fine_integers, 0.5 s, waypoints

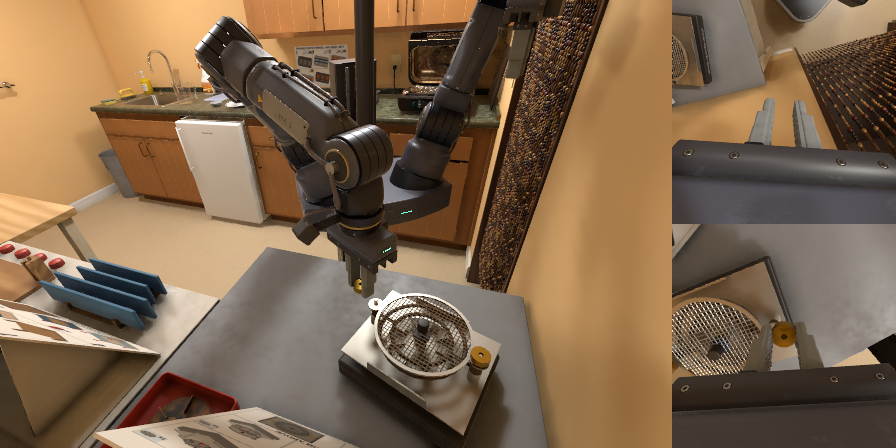R 528 -184 168, 0 0 -100, -92 -40 0, 24. L 362 159 442, 0 0 -100, -61 79 0, 20. Base. Camera 884 -286 539, -82 15 -56, 22 97 -6
52824,-18409,16776,26281,-17194,35,2408,36243,15907,44217,-10134,29675,46,1955,0,0,0

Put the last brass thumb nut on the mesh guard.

53548,-15966,15056,30028,-9442,15,12,36224,15880,44227,-10085,29767,141,1955,1,-4,-2
